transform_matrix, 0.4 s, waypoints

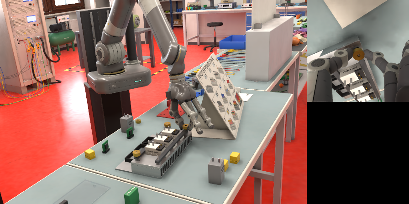R 592 114 78, 15 4 -99, 95 25 16, 19, tips 0 -21 175, 30 108 171, 0 21 178, -30 107 170. Base. Camera 1641 -448 606, -87 36 -34, 41 91 -8
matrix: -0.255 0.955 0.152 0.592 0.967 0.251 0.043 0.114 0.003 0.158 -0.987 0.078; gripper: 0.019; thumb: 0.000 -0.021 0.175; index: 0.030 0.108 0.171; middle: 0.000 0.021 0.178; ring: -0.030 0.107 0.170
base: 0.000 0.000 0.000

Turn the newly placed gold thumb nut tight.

matrix: -0.309 0.938 0.159 0.592 0.951 0.306 0.045 0.113 -0.006 0.165 -0.986 0.079; gripper: 0.009; thumb: 0.000 -0.024 0.175; index: 0.030 0.114 0.167; middle: 0.000 0.024 0.178; ring: -0.030 0.112 0.167
